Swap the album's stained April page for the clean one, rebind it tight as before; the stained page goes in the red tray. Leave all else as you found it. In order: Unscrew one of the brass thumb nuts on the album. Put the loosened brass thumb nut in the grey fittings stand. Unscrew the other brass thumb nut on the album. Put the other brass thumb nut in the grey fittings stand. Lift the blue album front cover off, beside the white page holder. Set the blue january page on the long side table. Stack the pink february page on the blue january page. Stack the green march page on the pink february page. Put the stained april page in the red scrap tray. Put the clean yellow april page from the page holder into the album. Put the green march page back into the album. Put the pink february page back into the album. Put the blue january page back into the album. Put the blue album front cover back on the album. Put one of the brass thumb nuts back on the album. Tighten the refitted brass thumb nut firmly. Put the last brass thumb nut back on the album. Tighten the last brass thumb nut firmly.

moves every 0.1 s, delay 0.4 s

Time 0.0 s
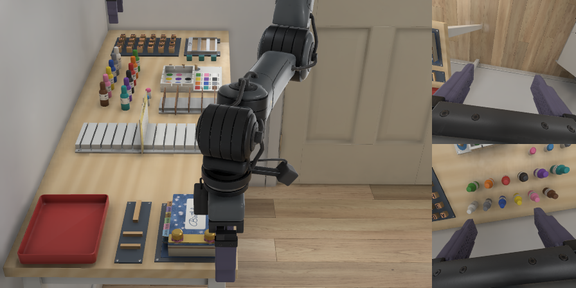C532 R422658692500600500499500400094e509606668 L503652413500600500499500400094e532605498

hold
R500500500500493500500 L499500504500501500500
R500499500500482500500 L497501511500504500494
R500498500500469500500 L495503523500507500500
R500498500500457500500 L492505535500511500489
R500497501500450500500 L489506543500514500500
R500496500500448500486 L488506547500515500484
R500489500500448500500 L488506548501515500500
R500479500500449500495 L489506548501515500495
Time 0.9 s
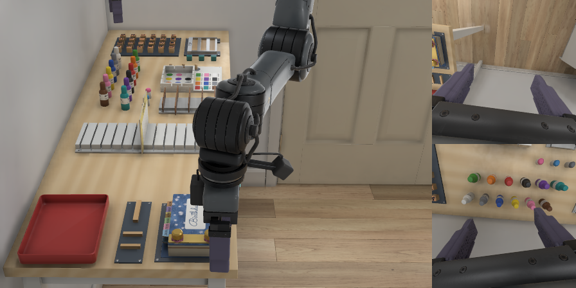C532 R422658692500600500534500406094e509605668 L501652420500600499491499400094e533608503

R499477500500457500500 L488506548500515500500
R500483500500469499500 L488506548500515500496
R500490500500482499500 L489506547501515500500
R500496500 L488506548501515500495
L488506548500515500500
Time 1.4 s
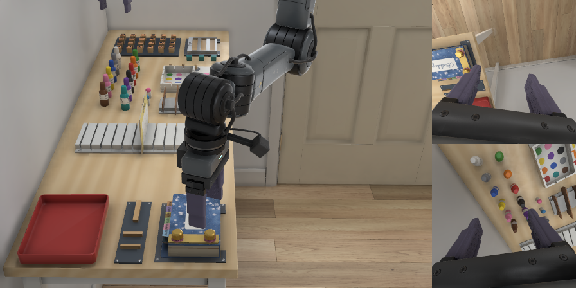C532 R421651692499600500597501476075e505604667 L495656447500600500462500407073e537614523

L489506548500515500495
L489506548501515500500
L488506547501515500495
L488506547500515500500
L488506548500515500495
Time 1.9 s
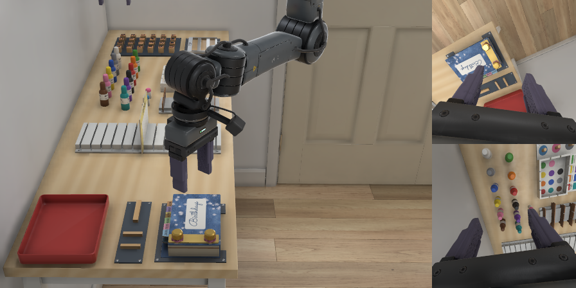C532 R422647692500600500600500499075e502602665 L488659473500600499437499422059e546615540

L489506548501515500500
L488506547501515501495
L488506547501515501500
L488506547501515500497
L489505544500514500500
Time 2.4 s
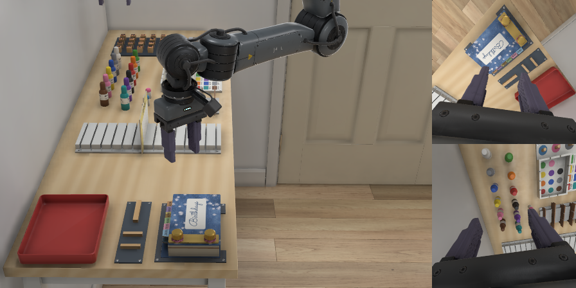C532 R422647692500600500600500499075e502602665 L482662500501600499417500444049e557613548

L491504537500512500500
L494504526501508500500
L495502515501504500500
L498501507500502500500
hold
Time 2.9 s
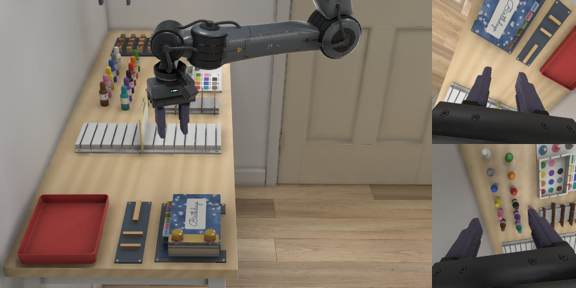C532 R421647692500600500600500499075e502602665 L476665526500600499405500469041e563612544

L500500500
hold
hold
B499504500
B498515500
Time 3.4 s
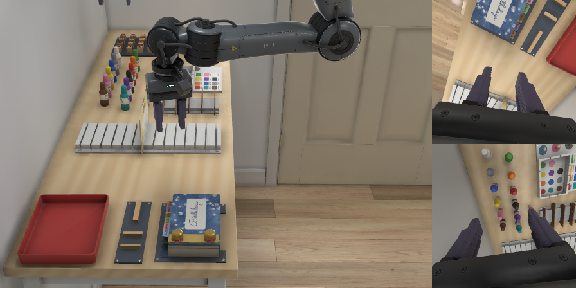C532 R422647692500600500600500499075e502602665 L474666532500600500403500475041e563613542

B496529500
B495541500
B493550499
B493556499
B492558499
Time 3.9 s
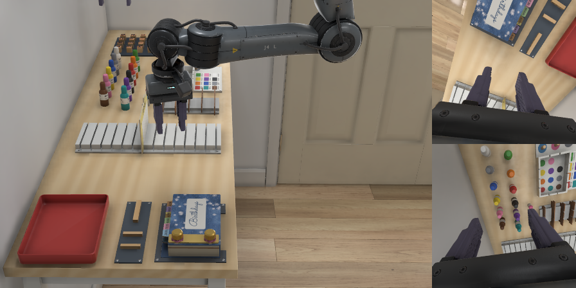C532 R422647688500600500600500499075e503602662 L474666528500600500403500475041e563613539

B493556500
B493550500
B495540499
B496527499
B498514500
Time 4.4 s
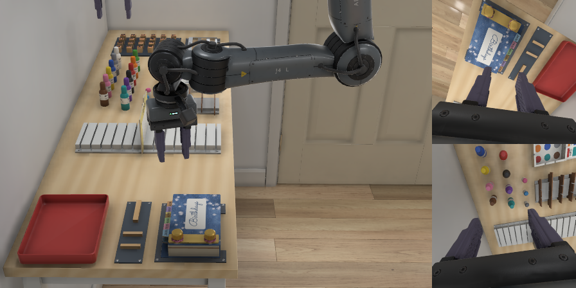C532 R426647658500600500600500498075e506602635 L478666498500600500403500475041e567613511

hold
hold
hold
hold
hold
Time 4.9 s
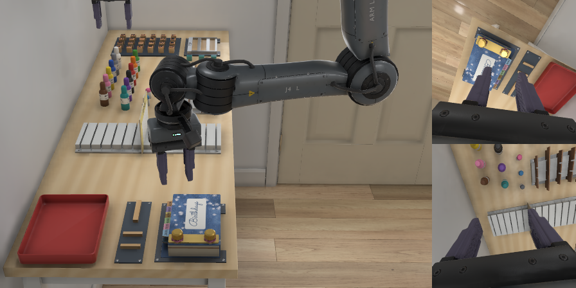C532 R428647642500600500600500498075e509602615 L480666482500600500403500475041e569613492

hold
R500501500 L500501500
R500505500e500505500 L500505500e500505500
R500511500e500512500 L500511500e500512500
R501518500e500518500 L500518500e500518500
R500524500e501520502 L500524500e500520499
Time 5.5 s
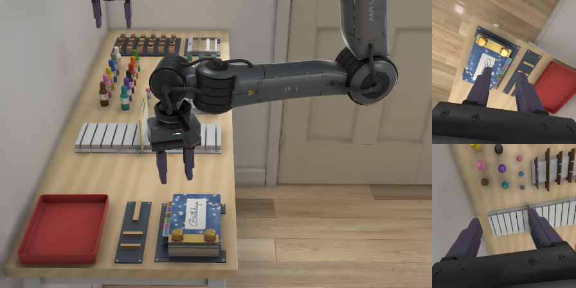C532 R428647643500600500600500498075e509602616 L480666483500600500403500475041e569613492

R500526500e501521503 L500525500e500520498
R500522500e501520501 L500522500e500520499
R500519500e500520500 L500519500e500520500
R500519500e500520500 L500519500e500520500
R500519500e500520500 L500520500e500520500
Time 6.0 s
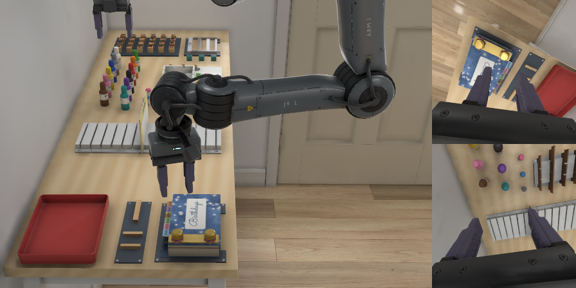C532 R428657642500600500600500498075e509609616 L480676483500600500403500475041e569619492

R500519500e500520500 L500519500e500520501
R500520500e500520500 L500519500e500520501
R500517500e499519499 L500517500e500520501
R500511500e498517497 L500511500e500518503
L500504500
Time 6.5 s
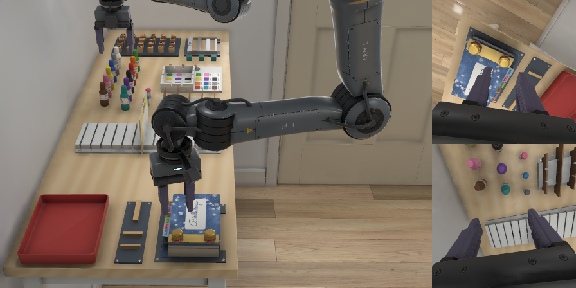C532 R428668642500600500600500498075e509620616 L480687483500600500403500475041e569631491

hold
hold
hold
hold
L500510501500500500494
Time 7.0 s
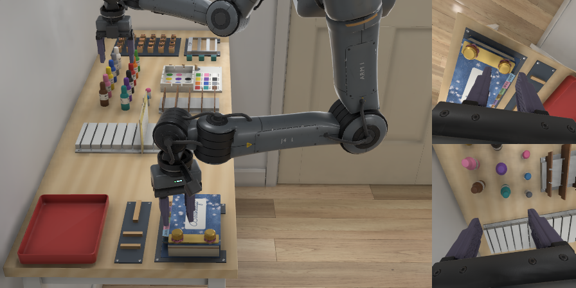C532 R428674642500600500600500498075e509630615 L480693483500600500403500475041e569640492

L499518501500500500491
L499519501
L499517501
L500514501
L500511500
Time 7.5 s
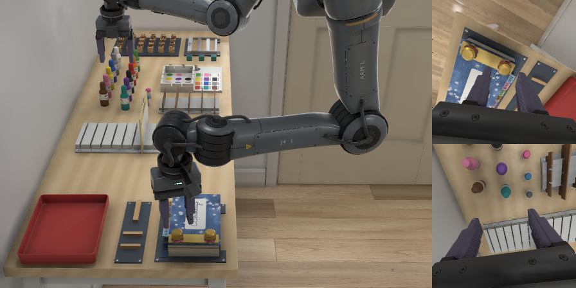C532 R428674642500600500600500498075e509629615 L480696483500600500403500475041e569640491

L500507499
hold
hold
L500500500500500500468
hold
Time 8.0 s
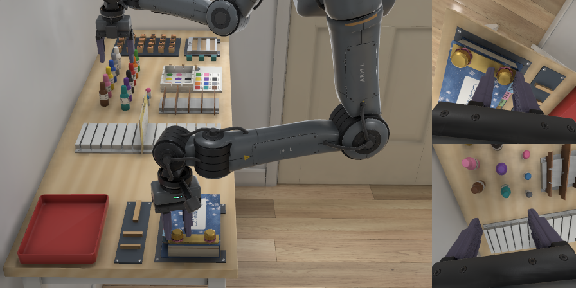C532 R428674642500600500600500498075e509629615 L479704483500600500403500475032e569640487

hold
hold
hold
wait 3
L500500501500475500500
L500500501500450500500
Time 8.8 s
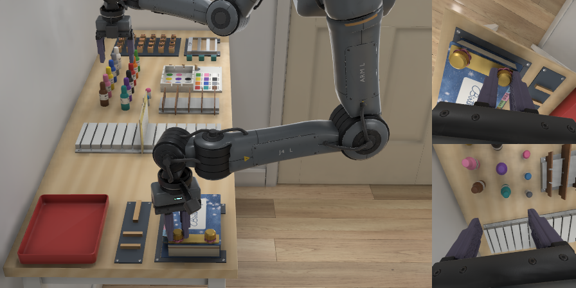C532 R428674642500600500600500498075e509629615 L479704483500600500403500475023e568640487

L500500500500442500500
L500500500500441500500
L500500500500442500500
L501500501500442500500
L501499501500442500500
L501500501500442500500
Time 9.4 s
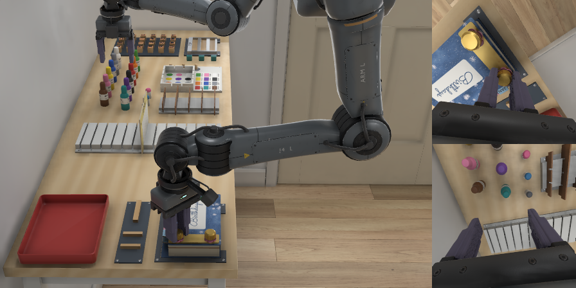C532 R428674642500600500600500498075e509629615 L479704483500600500434500425022e569640486

L500500501500442500500
L500499501500442500500
L500500501500442500500
L500500501500442500500
L500500501500442500500
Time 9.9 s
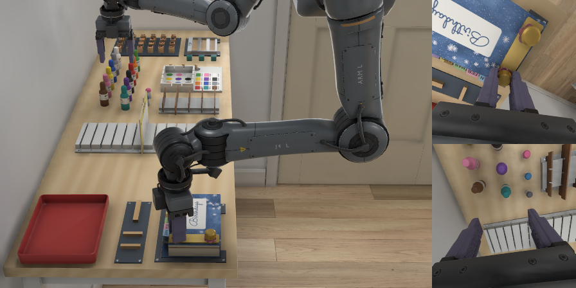C532 R428674642500600500600500498075e509629615 L479704483500600500539500408022e568640485

L500500501500442500500
L500499501500442500500
L500499501500442500500
L500500501500442500500e495501499
L500500501500442500500e501500500
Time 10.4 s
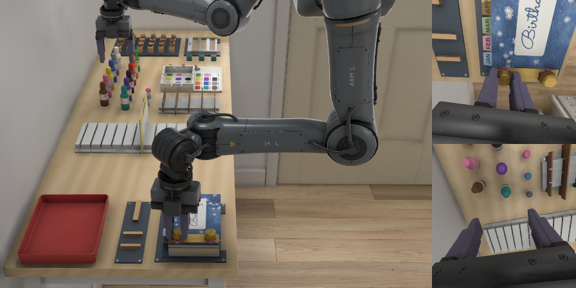C532 R428674642500600500600500498075e509629615 L479704483500600500600500496022e564641483

L500500501500442500500e501500500
L500500501500441500500e500500500
L500499501500441500500e500500499
L500499501500446500510
L500500500500467500509e498501499
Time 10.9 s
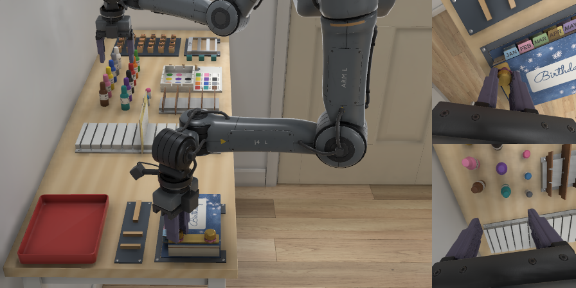C532 R428674642500600500600500498075e509629615 L480704483500600500548500588022e559641483

L500500500500489500500
hold
L499499500500504500500
L499500500500525500500
L500500500500548500500
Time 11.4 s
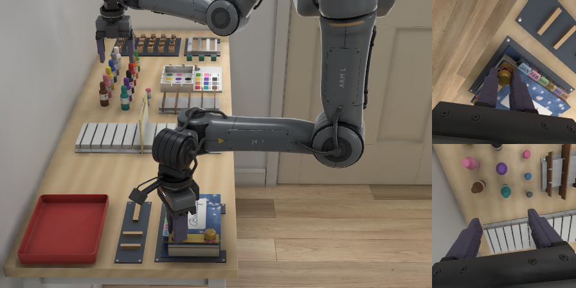C532 R428674642500600500600500498075e509629615 L479704483500600500455500589024e559641483

L501500500500557500500
L500500499500558500500
L500500500501558500500
L500500500501558500500
L500500500500558501500
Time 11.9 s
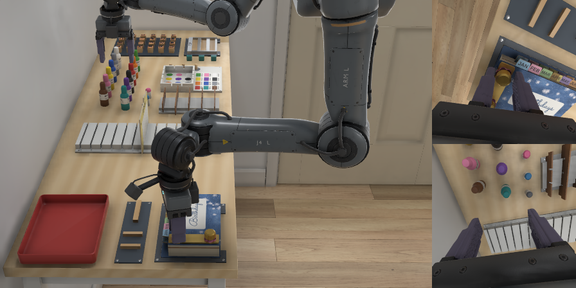C532 R428674642500600500600500498075e509629615 L479704483500600500490500600031e561641482

L500500500500558501500
L500500500500558500500
L500500500500558500500
L500500500500558500500
L500500500501558500500
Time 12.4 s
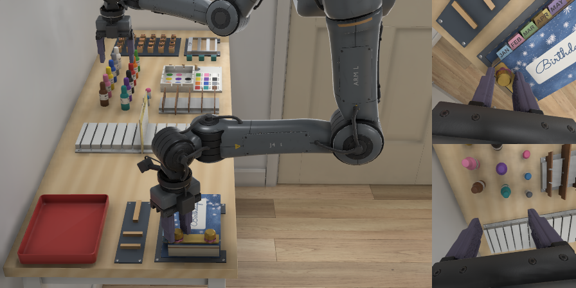C532 R428674642500600500600500498075e509629615 L479704483500600500586500552031e567640484

L500500500501558499500
L500500501500558500500
L500500500500558500500
L500500500500558500500
L499500500500558500500
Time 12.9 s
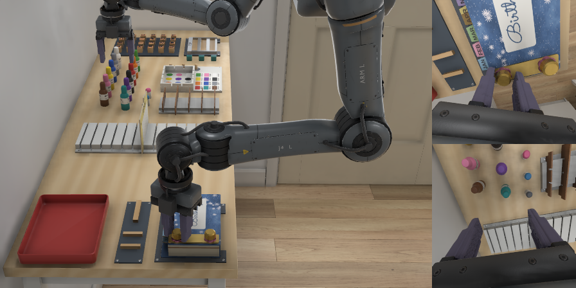C532 R428674642500600500600500498075e509629615 L479704483500600500584500446031e570640486

L500500500500558500500
L500500500500558500500
L500500500500558500500
L500500500500558499500e485502504
L500500500500558499500
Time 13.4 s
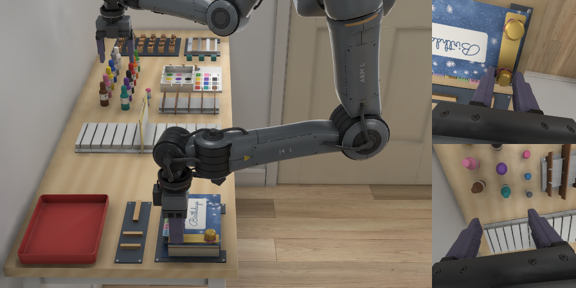C532 R428674642500600500600500498075e509629615 L479704483500600500487500401031e568640487

L499500500500558500500
L501500501500558500500
L500500500501558499500e492501504
L499500500501557499500e498501505
L500500501500558500500e500500501
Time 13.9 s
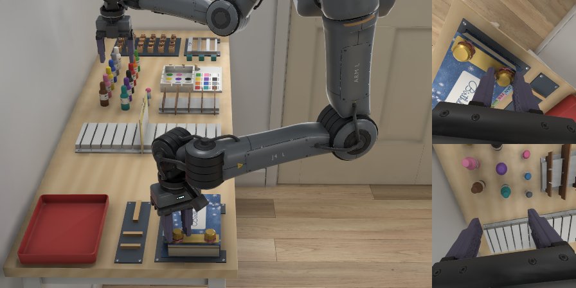C532 R428674642500600500600500498075e509629615 L479704483500600499405500469031e562641488

L501500500500559500500e500501499
L500500500500559500500e500500500
L500500500500558500500e501500500
L500500500500558500500e501500500
L500500500500554500469
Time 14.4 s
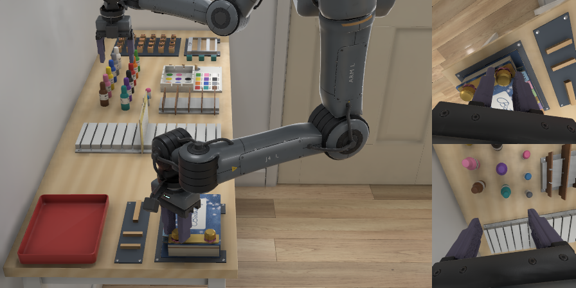C532 R428674643500600500600500498075e509629615 L479704483500600500430500572031e559641489

L500500500500534500500
L500500499500512500500
hold
hold
hold
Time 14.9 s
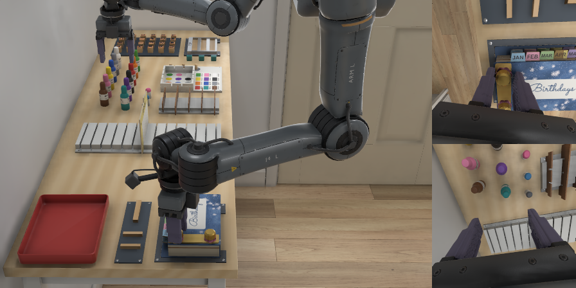C532 R428674642500600500600500498075e509629615 L480704483500600500532500595031e558641489

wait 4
L501500501
hold
hold
L500500501500475500500
L500500501500450500500
L501500501500442500500
L501500501500442500500
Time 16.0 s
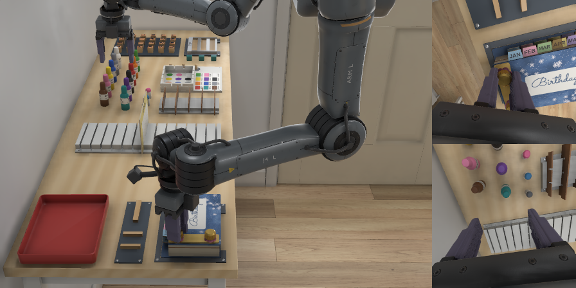C532 R428674642500600500600500498075e509629615 L479704483500600500542500591023e558641489

L500500501500442500500
L500500501500441500500
L500500501500441500500
L501500501500441500500
L501500501500441500500
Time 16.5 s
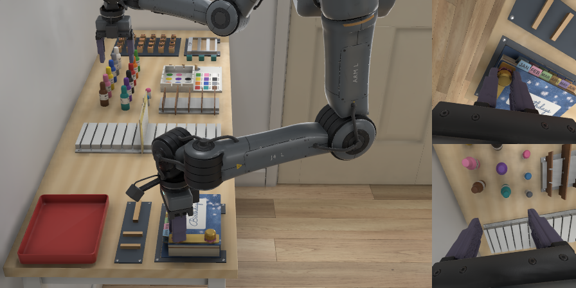C532 R428674642500600500600500498075e509629615 L479704483500600500462500593023e563641488

L501500501500441500500
L501500501500441500500
L501500501500441500500
L501500501500440500500
L501500501500440500500
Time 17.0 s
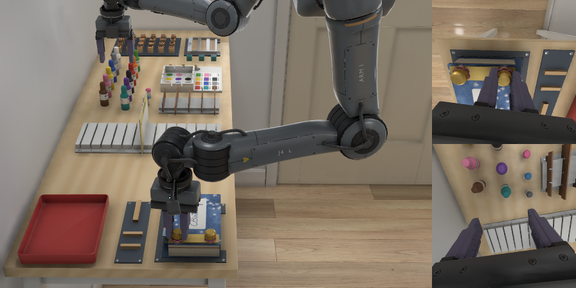C532 R428674642500600500600500498075e509629615 L479704483500600500400500506023e568640488

L501500501500441500500
L501500501500441500500
L501500501500441500500
L501500501500441500500e491502494
L501500501500441500500
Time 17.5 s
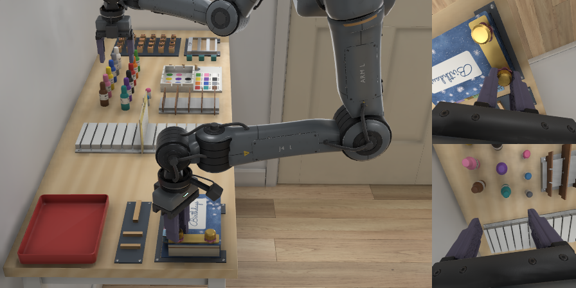C532 R428674642500600500600500498075e509629615 L479704483500600500452500412023e570640486

L501500501500441500500
L501500501500441499500
L501500501500442499500
L501500501500441500500
L501500501500441500500
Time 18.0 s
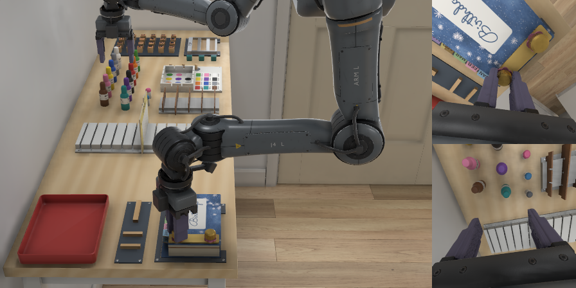C532 R428674642500600500600500498075e509629615 L479704483500600500558500419023e566640483

L501500501500441500500e494500500
L501500501500441500500e500500502
L501500501500441500500e501500501
L501500501500441500500e501501499
L501500501500442500500e500501500
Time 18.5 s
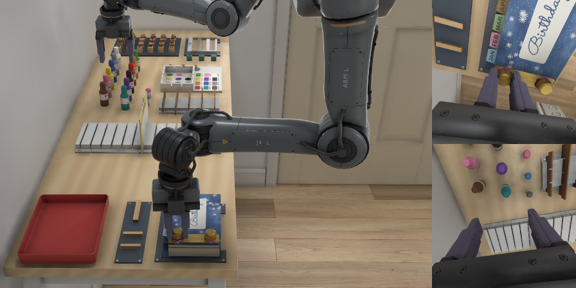C532 R428674642500600500600500498075e509629615 L479703483500600500599500517023e560641482

L501500501500442500500e500500500
L501500501500441500500e500500500
L501500501500445500510e499500499
L501500501500467500508
L501500501500489500500
